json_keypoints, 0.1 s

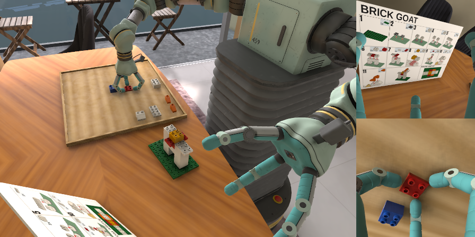R 476 -350 751, 0 0 -100, 15 99 0, 43, tips 0 -30 132, 25 15 132, -25 15 132. L 539 398 1049, 92 -2 -39, 30 -57 76, 142, tips 0 82 147, 71 -41 147, -71 -41 147. Base. Camera 718 524 1345, -38 -66 -65, -88 47 4
{"right": {"points": [476.7, -349.5, 870.7, 471.4, -381.0, 750.8, 480.8, -319.0, 750.6], "thumb": [0.0, -29.6, 132.4], "index": [25.3, 14.5, 132.5], "middle": [-25.1, 14.9, 132.2]}, "left": {"points": [428.0, 400.6, 1095.6, 563.3, 351.5, 1110.9, 513.9, 444.3, 987.5], "thumb": [0.0, 82.0, 146.6], "index": [71.1, -41.0, 146.5], "middle": [-71.1, -41.0, 146.5]}, "base": [0.0, 0.0, 0.000]}

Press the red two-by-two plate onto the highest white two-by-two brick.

{"right": {"points": [476.7, -349.6, 870.7, 472.2, -376.5, 750.9, 480.1, -323.6, 750.6], "thumb": [0.0, -23.6, 132.4], "index": [21.3, 12.5, 132.5], "middle": [-21.1, 11.9, 132.2]}, "left": {"points": [427.9, 400.6, 1095.6, 563.3, 351.6, 1111.0, 513.8, 444.2, 987.5]}, "base": [0.0, 0.2, 0.000]}
